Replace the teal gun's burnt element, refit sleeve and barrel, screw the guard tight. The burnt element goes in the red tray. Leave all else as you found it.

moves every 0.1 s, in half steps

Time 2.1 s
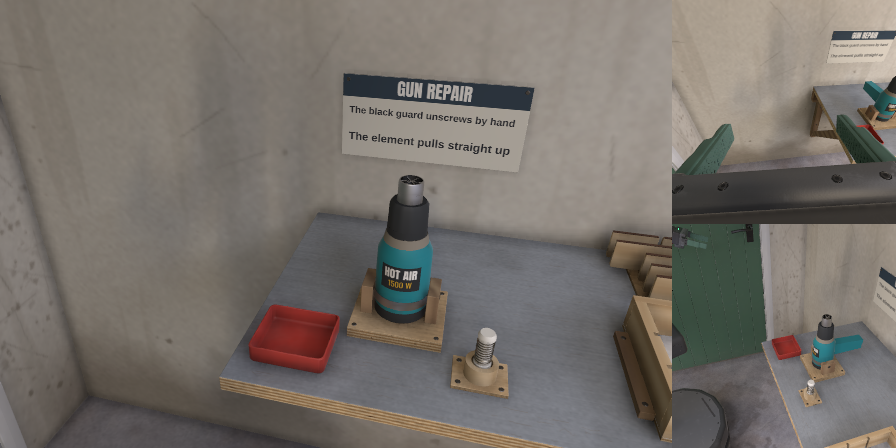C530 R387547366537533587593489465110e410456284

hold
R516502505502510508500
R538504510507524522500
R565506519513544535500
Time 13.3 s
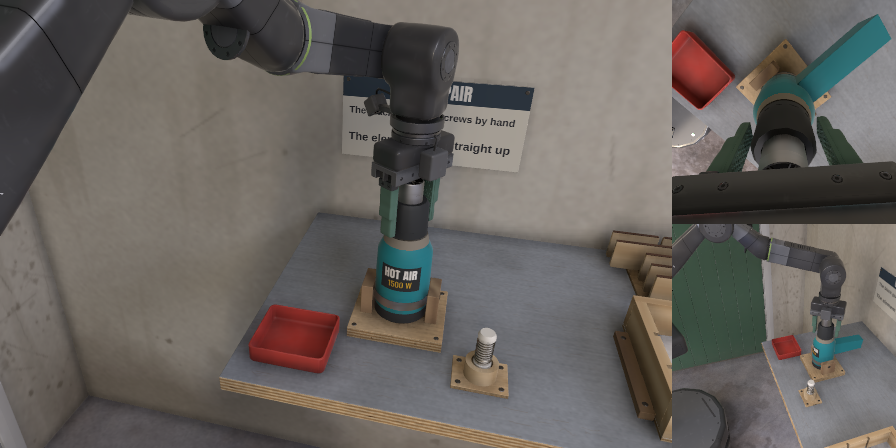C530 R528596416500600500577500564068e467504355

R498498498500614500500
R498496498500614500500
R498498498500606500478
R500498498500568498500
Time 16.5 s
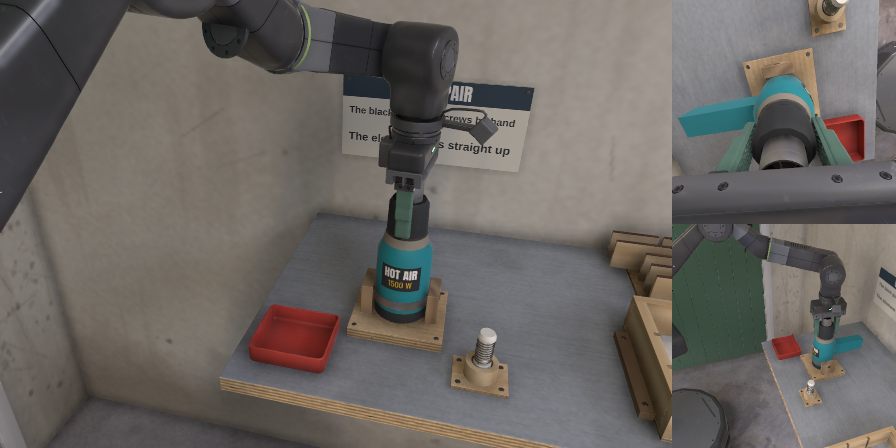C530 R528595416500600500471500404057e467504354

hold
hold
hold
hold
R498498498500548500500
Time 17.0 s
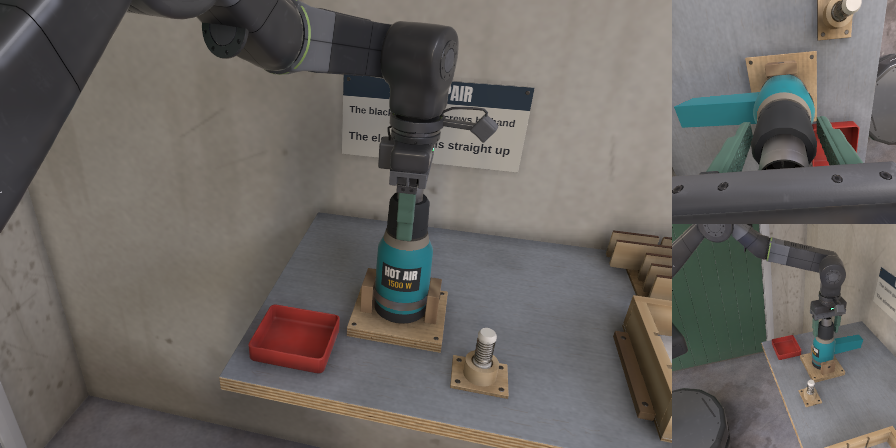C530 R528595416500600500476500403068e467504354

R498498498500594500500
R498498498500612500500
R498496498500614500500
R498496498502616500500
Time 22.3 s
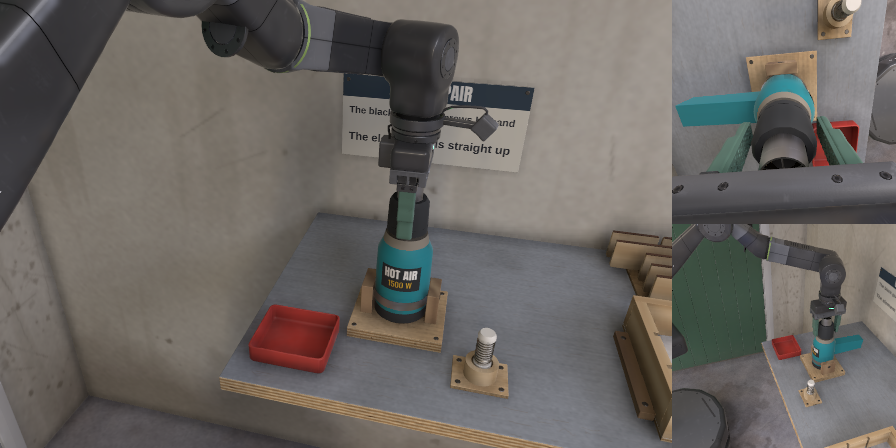C530 R528595416500600500476500403068e467504354

hold
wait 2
R498498498500548500500
R498498498500596500500
R498498498500614500500
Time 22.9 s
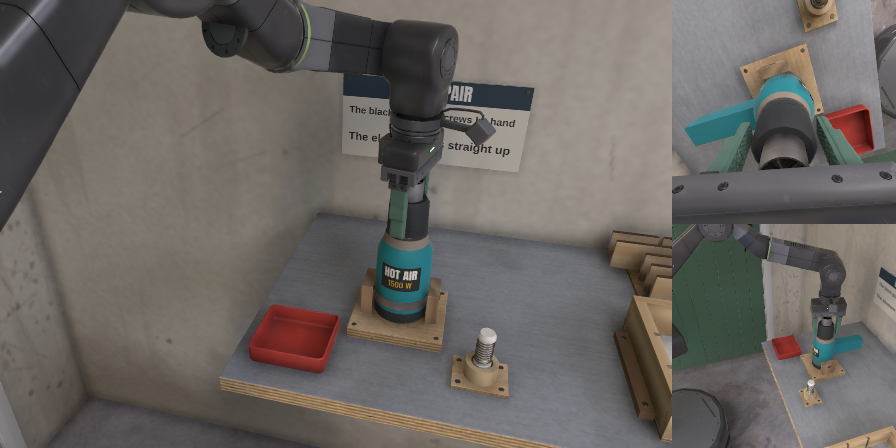C530 R528595416500600500444500417068e467504354

R500496498500614500500
R500498498500614500500
R498498496500614500500
R498498498500616500500
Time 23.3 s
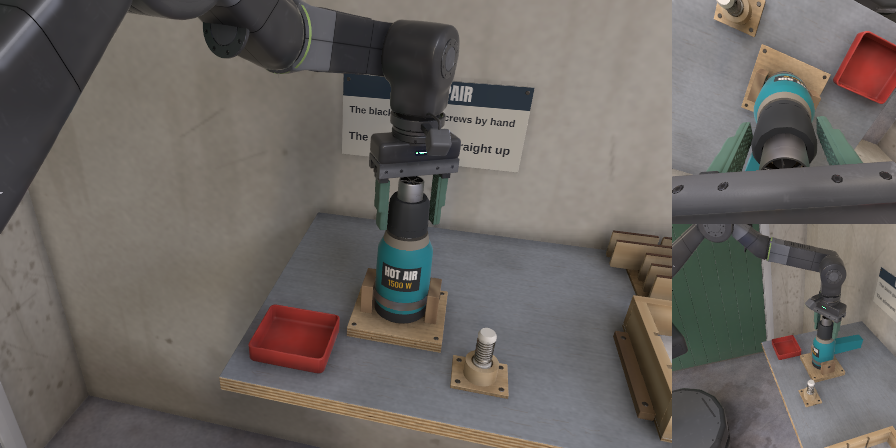C530 R528595416500600500401500487068e467504354

R498496498500616500500
R498498498500614500500
R498498498500614500500
R498498498500614500500
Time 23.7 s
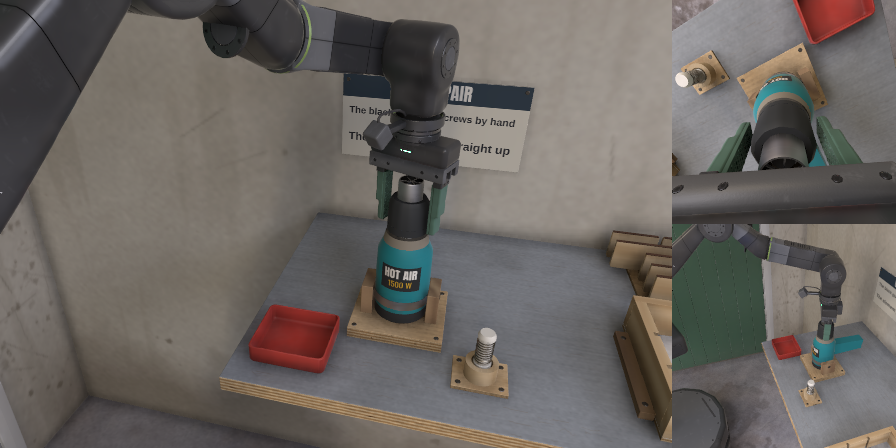C530 R528595416500600500419500558068e467504354

R500498498500616500500
R500498498500616500500
R498498498500614500500
R498496498500614498500
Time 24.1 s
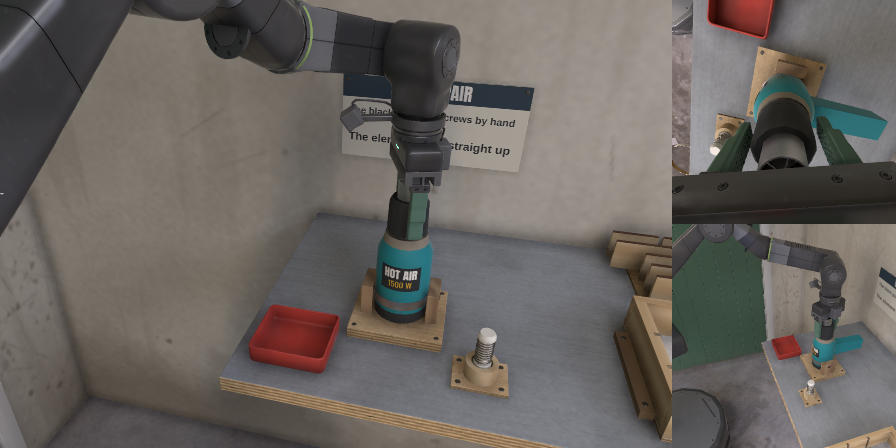C530 R528595416499600500501500600068e467504355

R498496498500614498500
R498498498502614500500
R498498498502616500500
R498498496500616500500
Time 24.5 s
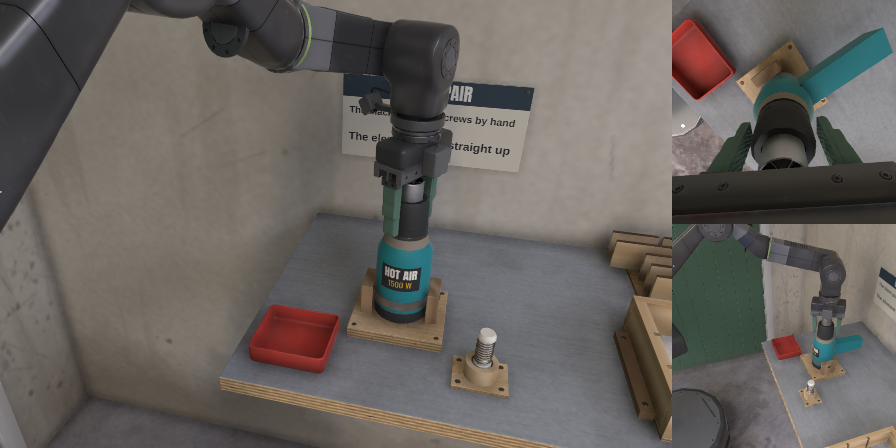C530 R528595416500600500569500572068e467504354

R498498496500614500500
R498498498500614500500
R498498498500608500478
R498498498500568500500
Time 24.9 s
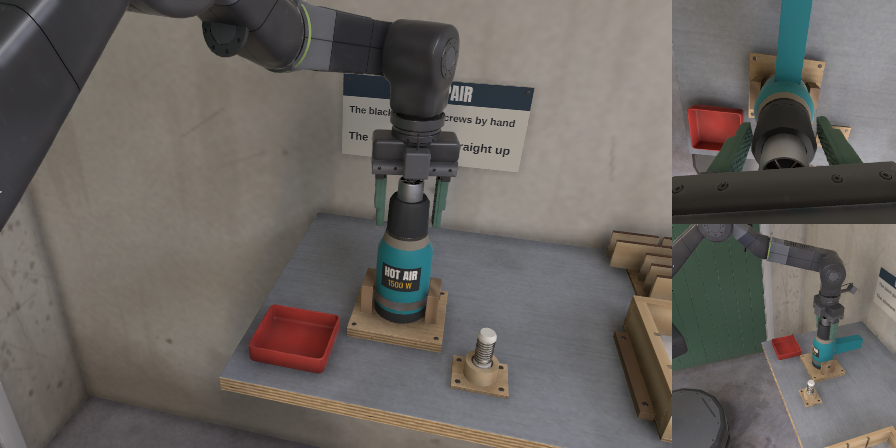C530 R528595416500600500600500496068e467504354

R498498498500524500500
hold
hold
hold
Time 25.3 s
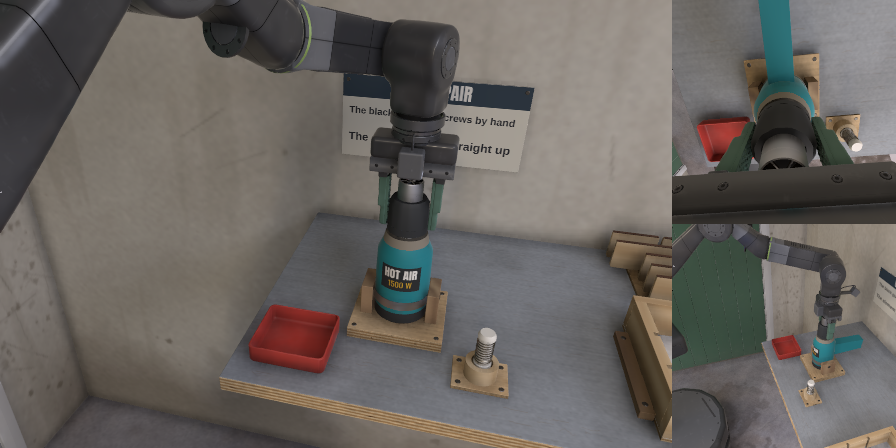C530 R528595416500600500597500476057e467504354

R498498498500492500500
R498496498500454500500
R498496498500412500500
R498496498500390500500
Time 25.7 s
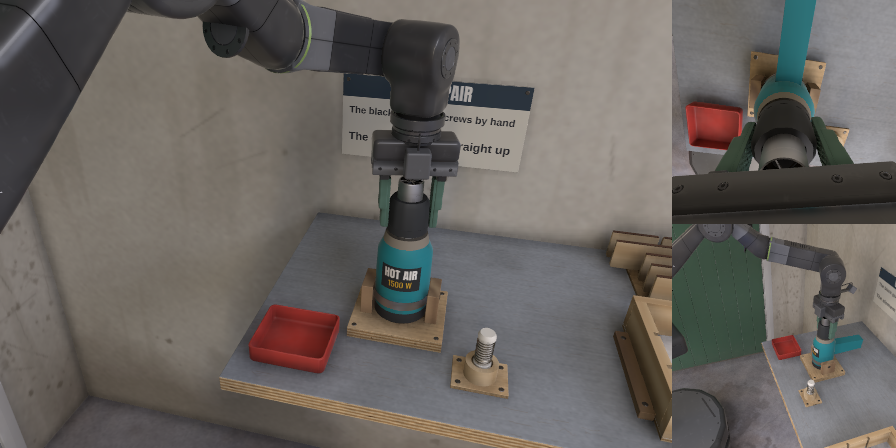C530 R528595416500600500600500509057e467504354

R498496498500388500500
R498496498500388500500
R498494498500386500500
R498494498500386500500
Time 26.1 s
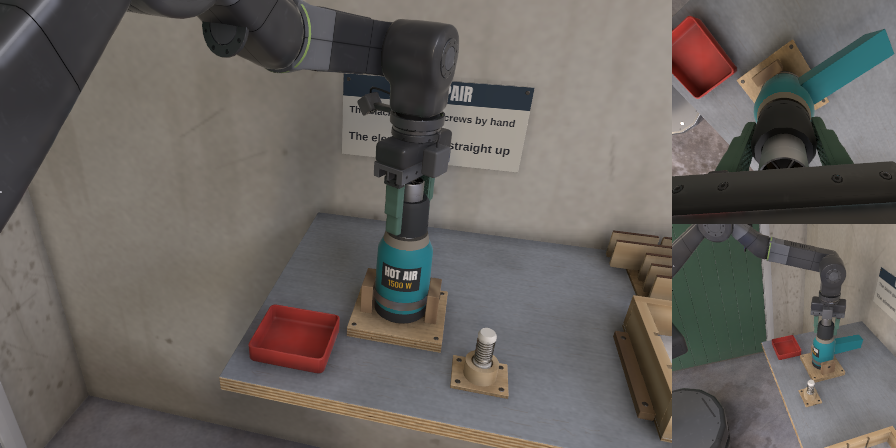C530 R528595416500600500560500580057e467504354

R498494498500388500500
R498494498500388500500
R498494498500386500500
R498494498500386500500
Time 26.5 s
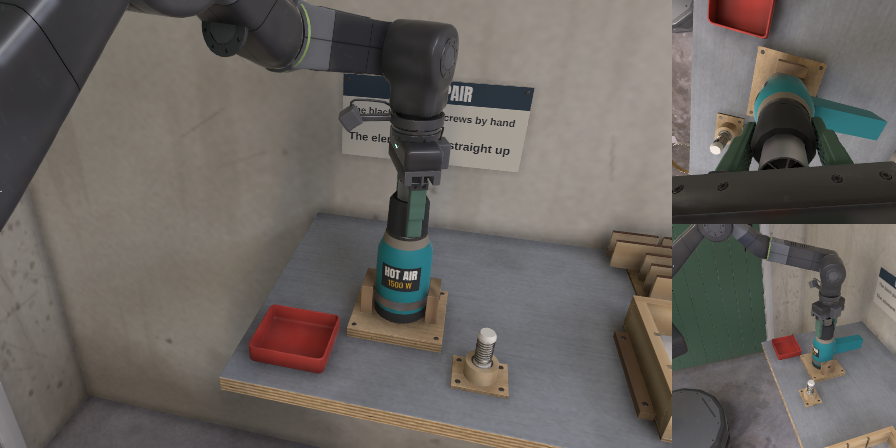C530 R528595416500600500490500600057e467504354

R498492498500388500500
R498492498500388500500
R498492498500388500500
R498492498500388500500
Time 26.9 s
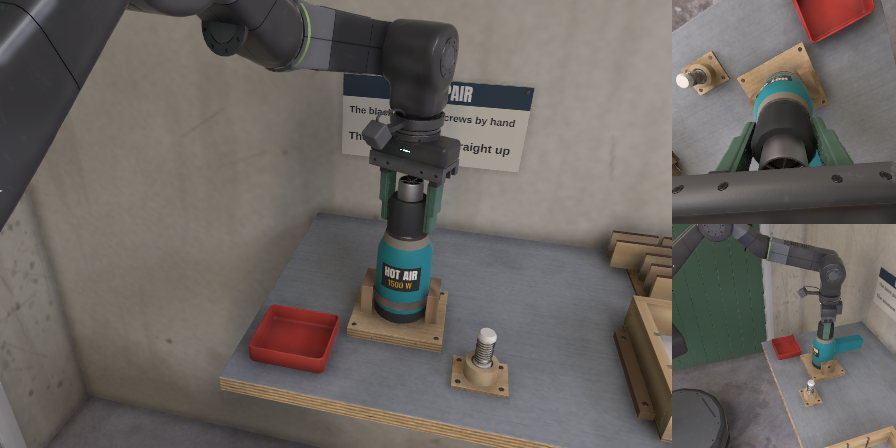C530 R528594416500600500414500551057e467503354

R498492498500386500500
R498490498500386500500
R498490498500388500500
R498490498500388500500
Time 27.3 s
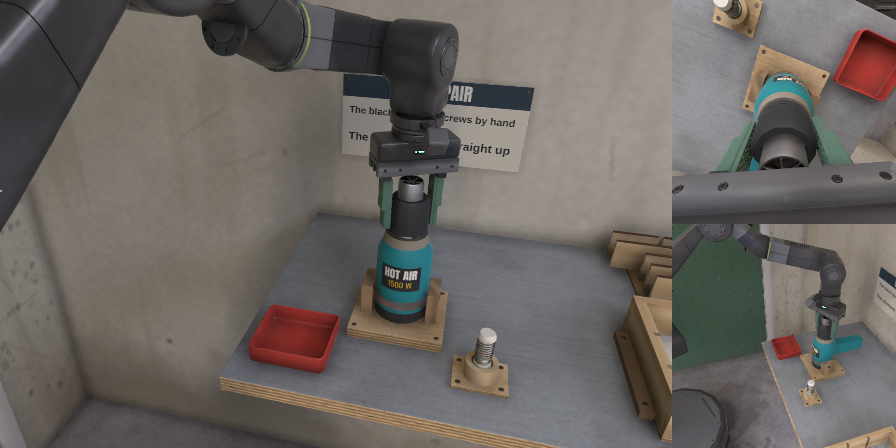C530 R528594416500600500402500479057e466503354

R498490498500386500500
R498490498500384500500
R498490498500382500500
R498490498500380500500
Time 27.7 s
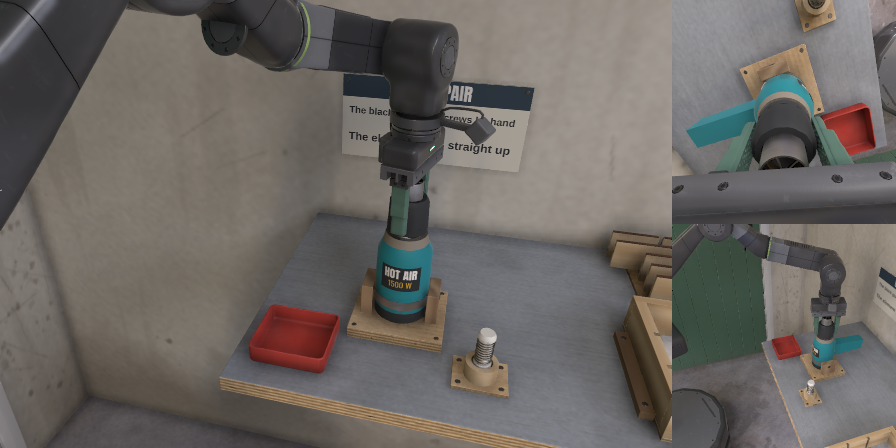C530 R528594416500600500461500408057e466503354

R498490498500388500500
R498490498500430500500
hold
R500502498500496502500
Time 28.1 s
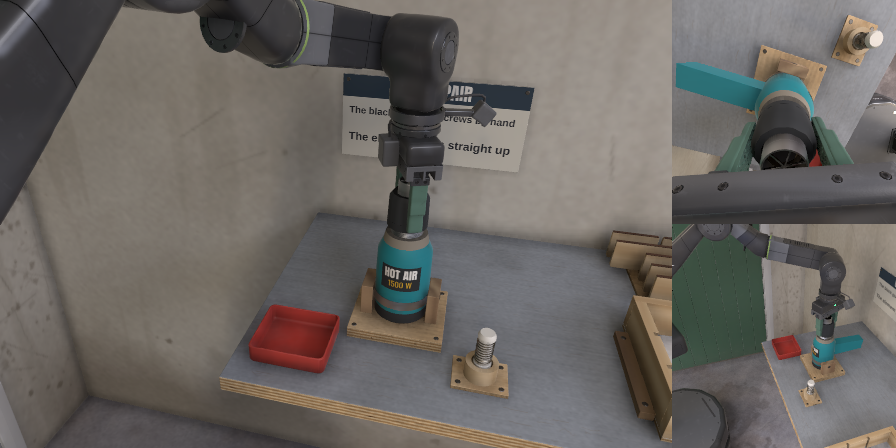C530 R528593416500600500514500401057e466503354

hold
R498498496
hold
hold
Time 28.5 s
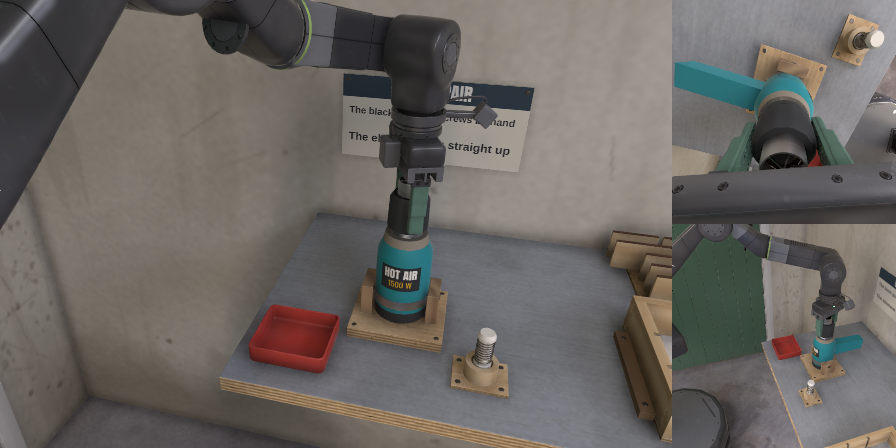C530 R528593416499600500514500401057e467503354

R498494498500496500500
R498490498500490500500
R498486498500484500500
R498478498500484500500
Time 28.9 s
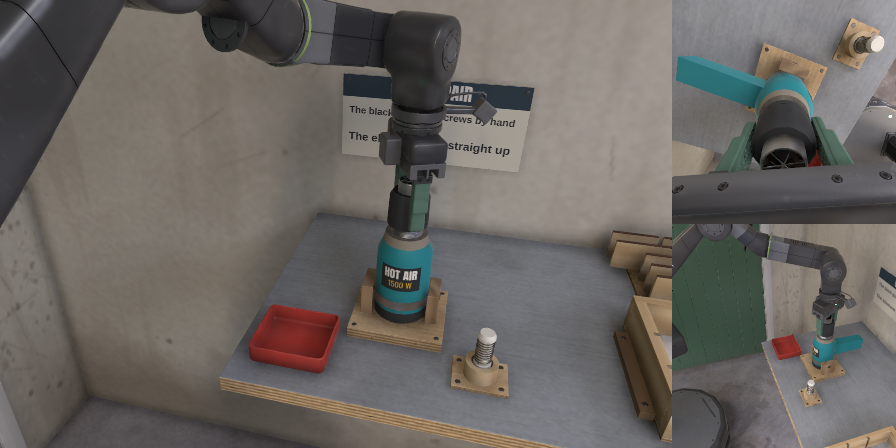C530 R528592416499600500521500402057e466503354

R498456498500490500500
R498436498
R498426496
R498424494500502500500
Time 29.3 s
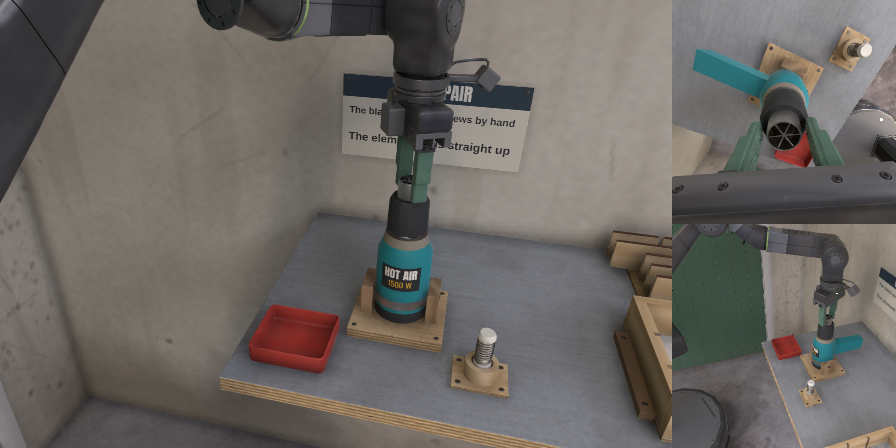C530 R528580416499600500525500403046e465499352

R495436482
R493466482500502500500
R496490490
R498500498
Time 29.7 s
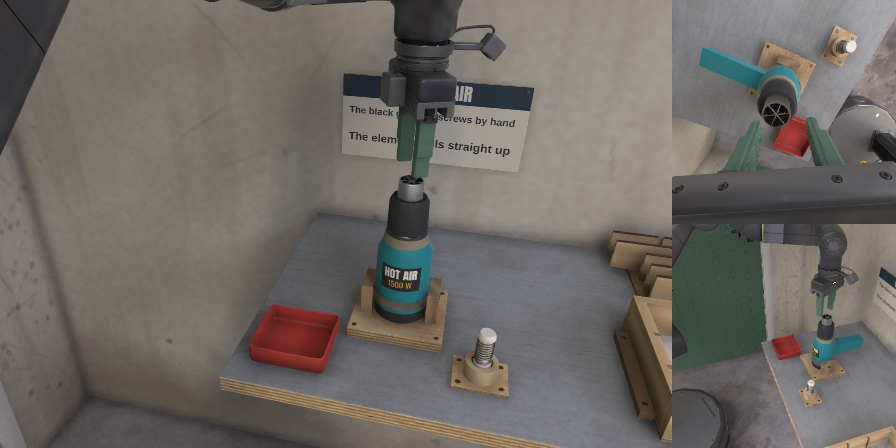C530 R527572414499600500524500403046e464495349

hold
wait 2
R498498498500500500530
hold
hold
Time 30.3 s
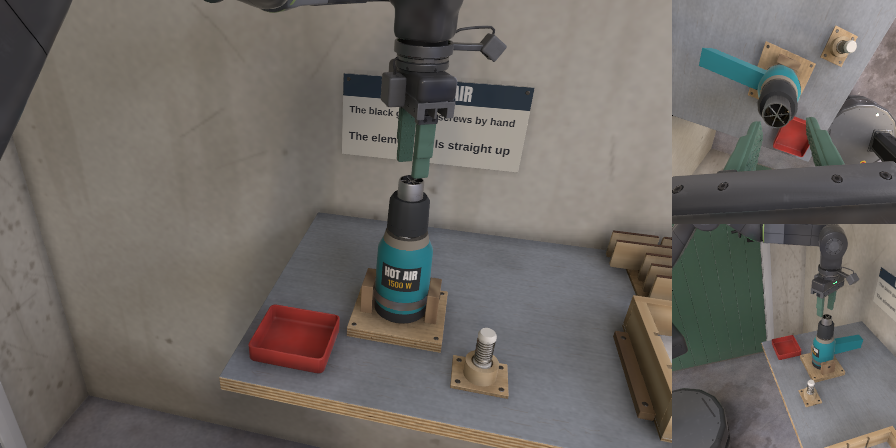C530 R528572414499600500524500403046e464496349

hold
hold
hold
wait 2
R500514502500504498500
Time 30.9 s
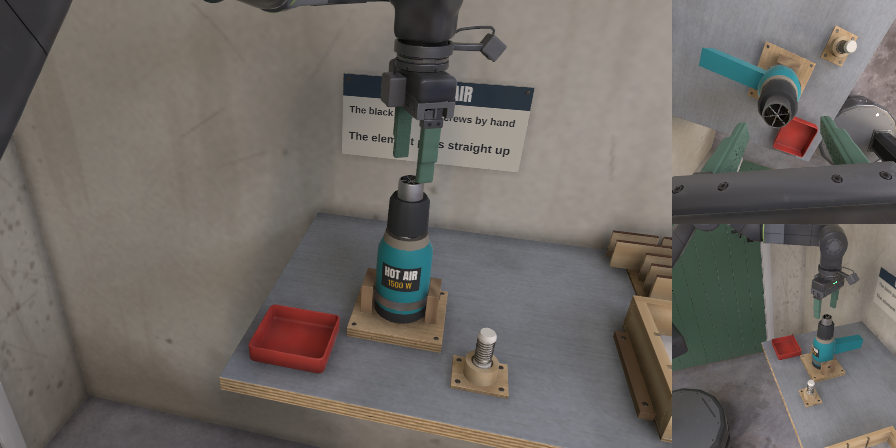C530 R528572414499600500524500403076e464496349

R500532506500510498500
R500550508500512500500
R502560508502510500500
R502564504
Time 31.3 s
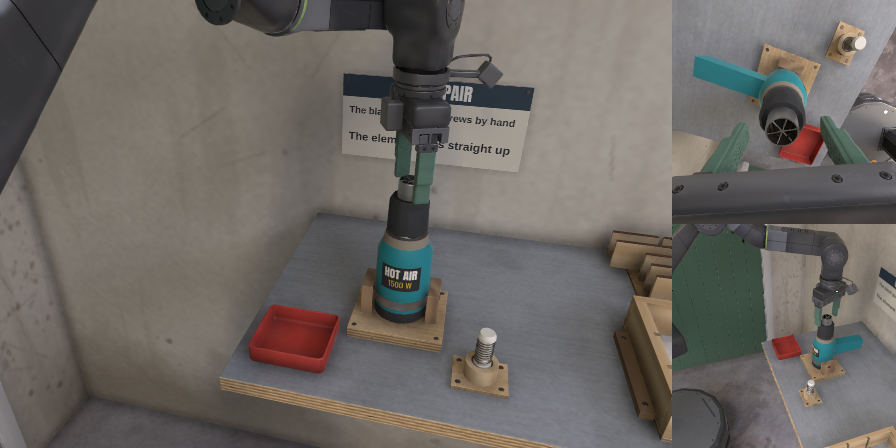C530 R528580416500600500518500402076e465500352

R498558500
R498548498
R498536498
R498518496
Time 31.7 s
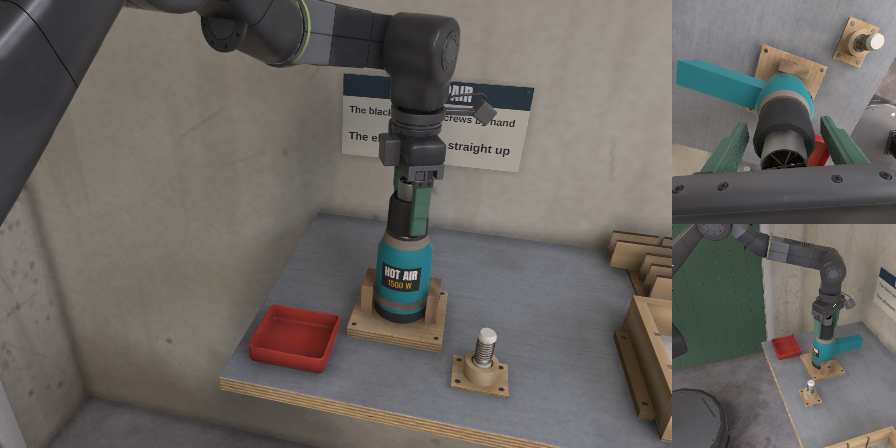C530 R528593416500600500516500401076e467503354

R498504496
hold
R498498498500500500470
hold
hold
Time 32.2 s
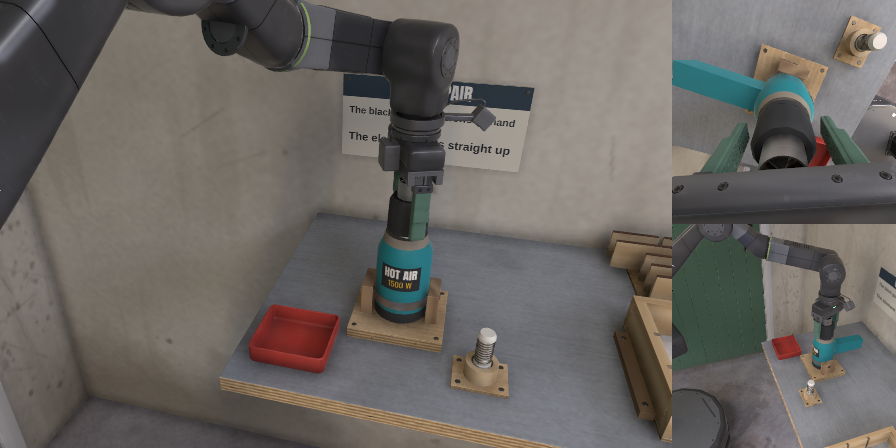C530 R528594416500600500516500401076e467503354

hold
hold
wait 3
R500494498
R500492498500496500500
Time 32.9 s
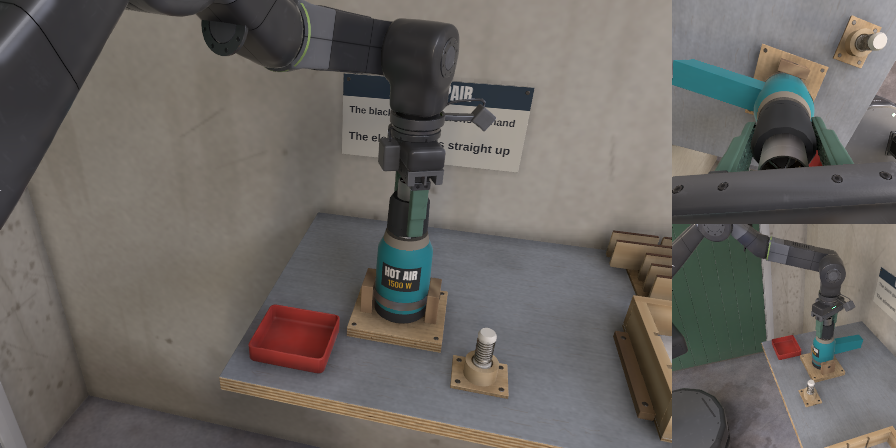C530 R528594416500600500516500401057e467503354

R500490498500474500500
R500490498500454498500
R498492498500462498500
hold
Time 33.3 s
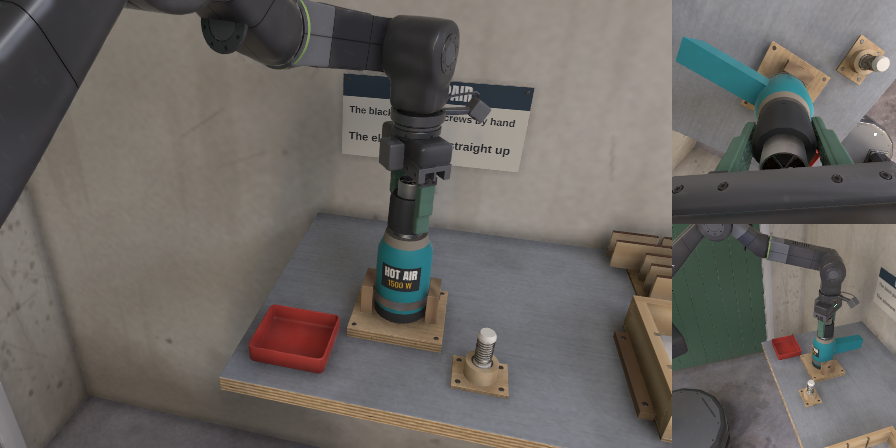C530 R528593416500600500539500408057e466503354

hold
hold
R498494498500496500500
R498488498500490500500
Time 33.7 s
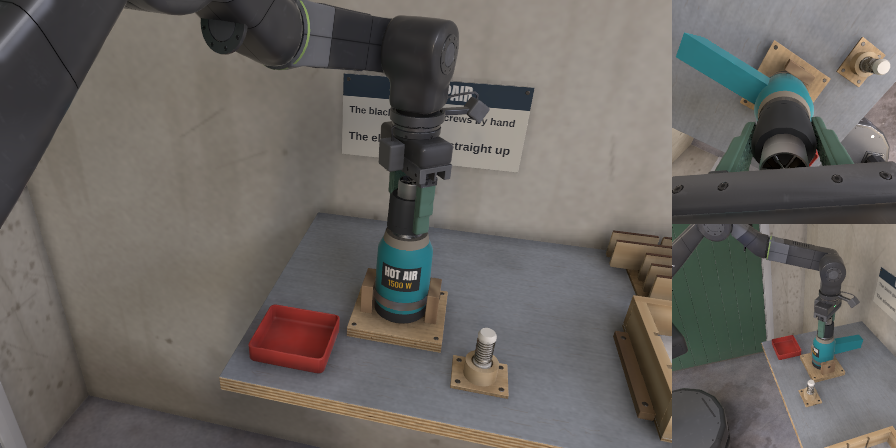C530 R528593416500600500540500409057e466503354

R498484498500484500500
R498478498500484500500
R498458498
R498436496500502500500
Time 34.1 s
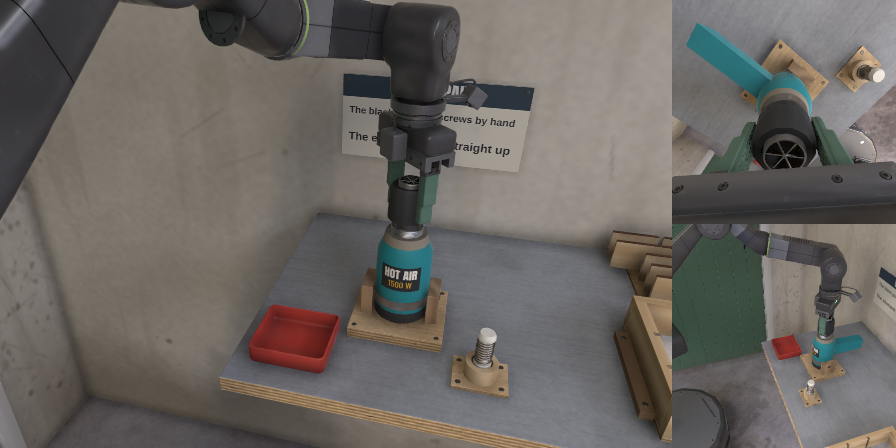C530 R528588416500600500549500413057e466501353

R498424496500506500500
R498424494500508500500
R493428476500510500500
R486440453500510500500
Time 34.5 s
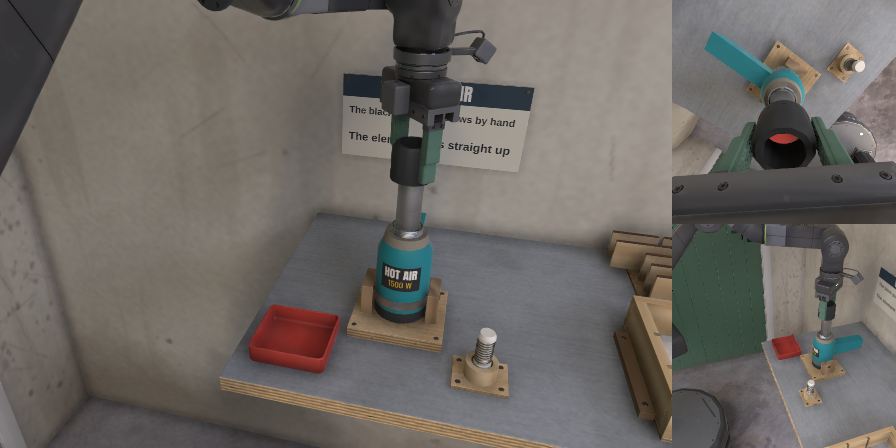C530 R528573415500600500544500410057e464496349

R477478429500512500500
R475520419500516500500
R477556425500516500500
R479576437500514500500
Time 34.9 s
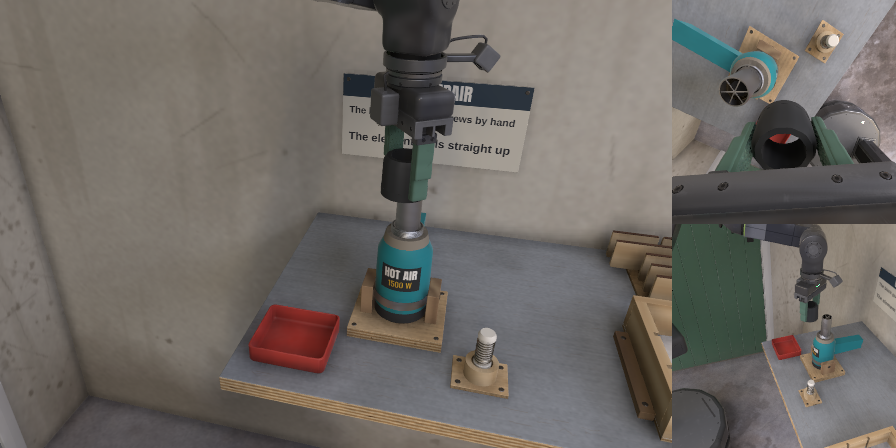C530 R523575399500600500534500406057e460484339

R484588449500512500500
R486592455500512500500
R486594461500512500500
R489596464500512500500
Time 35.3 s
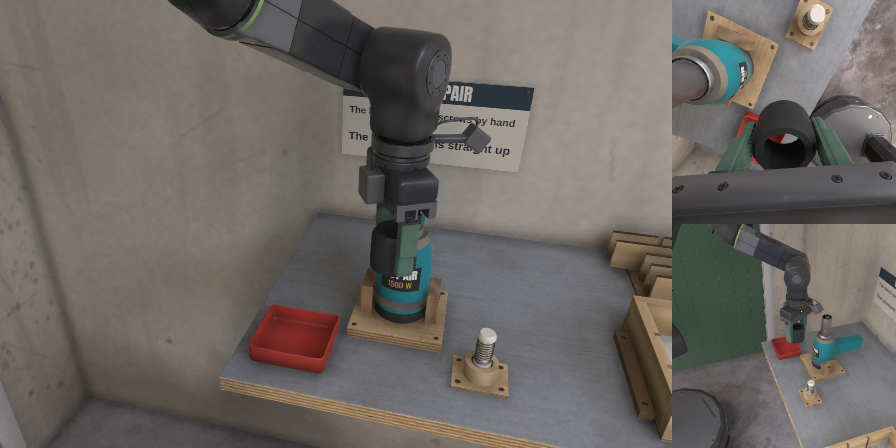C530 R520595389500600500525500403057e461485339

R491596468500510500500
R491598472500508500500
R493598480500506498500
R493596486500504498500
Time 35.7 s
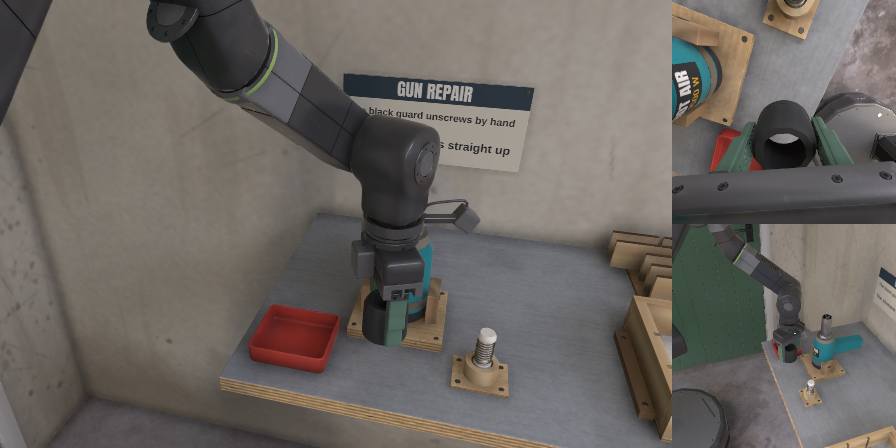C530 R519617384500600500519500402057e467493344

R496584492500502500500
R498566494
R500546496
R498530498
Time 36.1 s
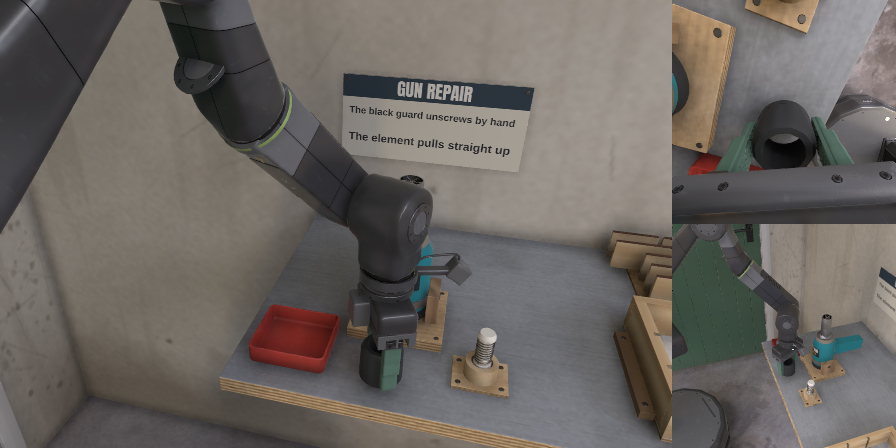C530 R518633383500600499518499402057e471501349

R498516500
R498508500
hold
hold
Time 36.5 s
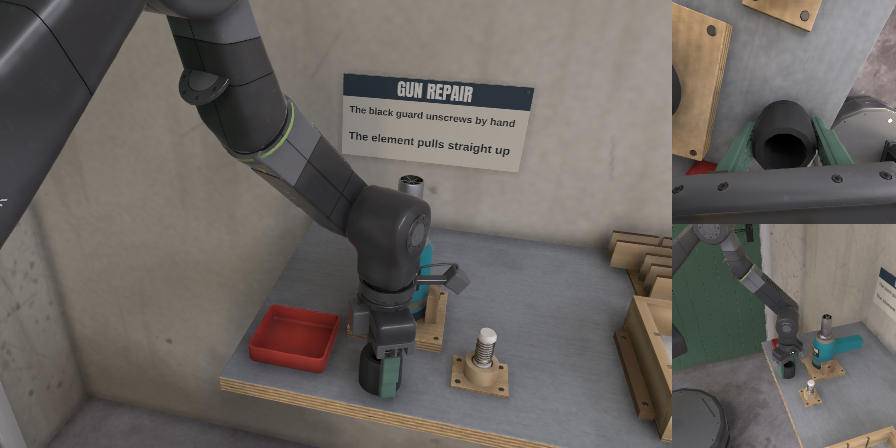C530 R518635383500600500518500402057e472503350

R498500498500502500519
hold
R500500498500500500500
R500500498
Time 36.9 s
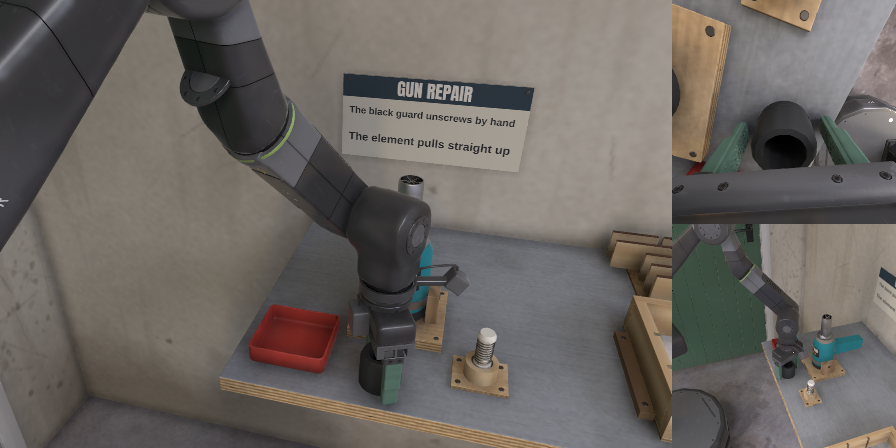C530 R518636383500600500518500402076e472503350

hold
hold
R498474498
R498446498
R496416498502500498500
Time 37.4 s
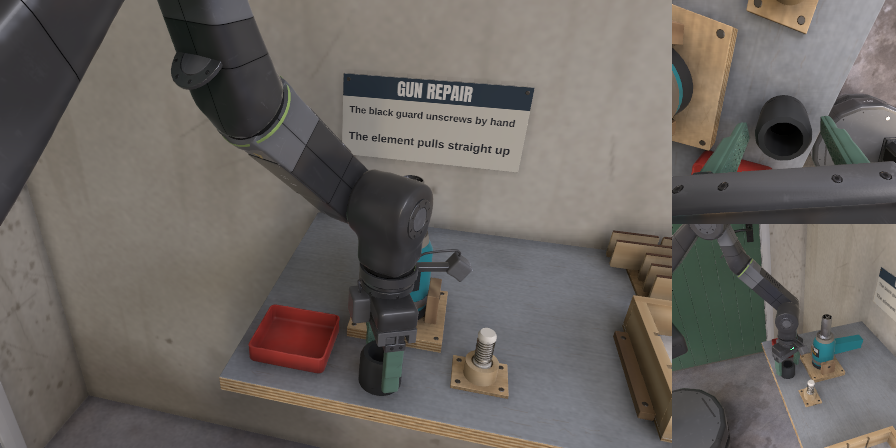C530 R518628383500600500518500402076e470500348

R492400502502500494480
R482398511503500484500
R473408521503500472500
R467418527505502466500
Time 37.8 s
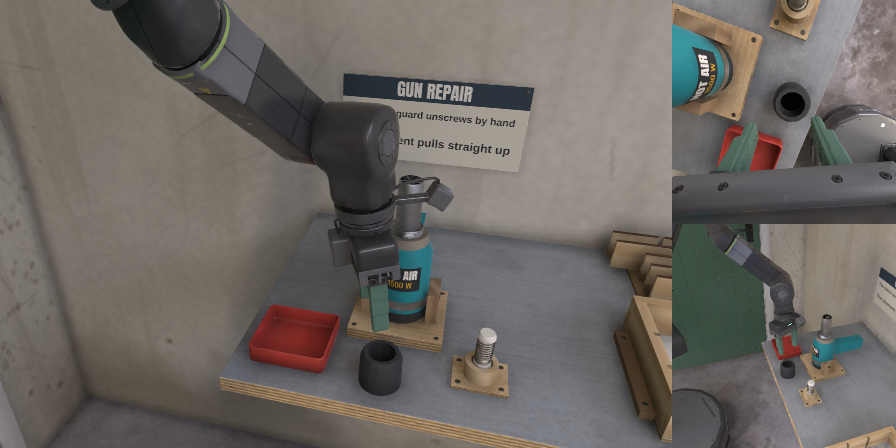C530 R515610385512599502518500402056e459486341

R469426531506502462500
R475432535506502462500
R480436539506500462500
R486442545506500462500
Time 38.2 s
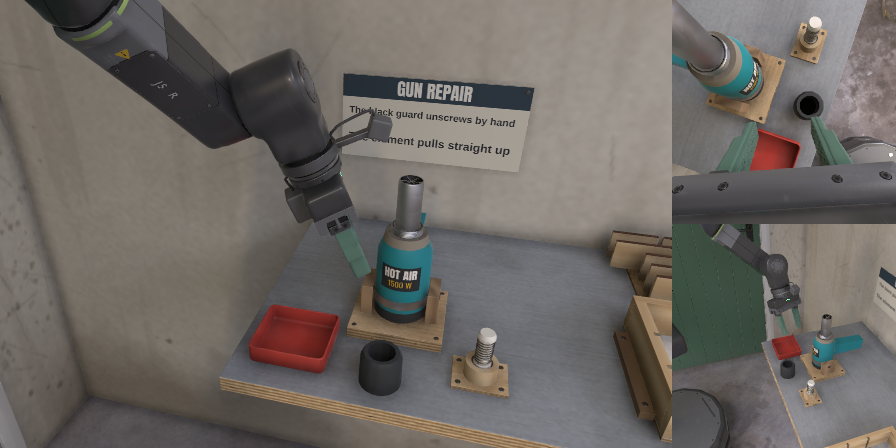C530 R509593394542590506516499401056e445477338

R492450548506502462500
R502460556508502462500
R513470562508500462500
R533484567507500466500
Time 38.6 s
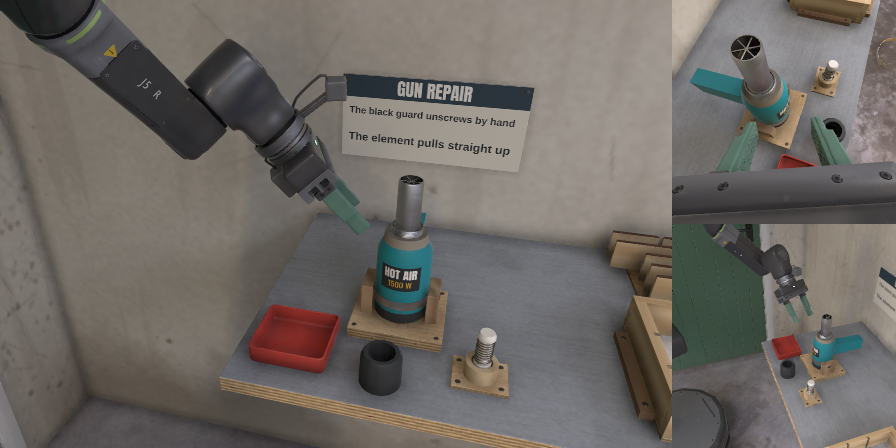C530 R510586405563577510515500401056e441479342

R555498564505502470500
R580508545503502482500
R591514524
R579510511502498498500
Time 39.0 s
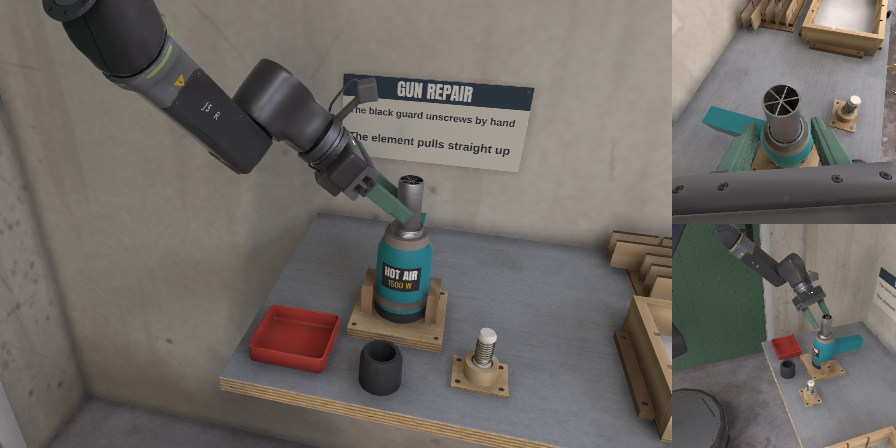C530 R528588416573567510514500401056e449488350

R554508504
R528502501
R510498500
R500498498
hold
